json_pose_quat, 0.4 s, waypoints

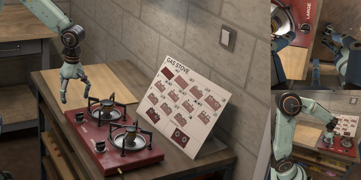R 313 -254 185, -3 2 -100, -95 31 4, 90, tips 0 -59 146, 44 25 147, -43 25 147. Base. Camera -149 -1677 988, 42 79 -46, 90 -44 7
{"arm": {"position": [0.313, -0.254, 0.185], "rotation": [0.008, 0.589, -0.808, -0.017], "gripper": 0.090, "thumb": [0.000, -0.059, 0.146], "index": [0.044, 0.025, 0.147], "middle": [-0.043, 0.025, 0.147]}, "base": [0.000, 0.000, 0.000]}

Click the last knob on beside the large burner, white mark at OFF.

{"arm": {"position": [0.258, -0.255, 0.220], "rotation": [0.010, 0.588, -0.808, -0.021], "gripper": 0.085, "thumb": [0.000, -0.052, 0.147], "index": [0.044, 0.026, 0.146]}}
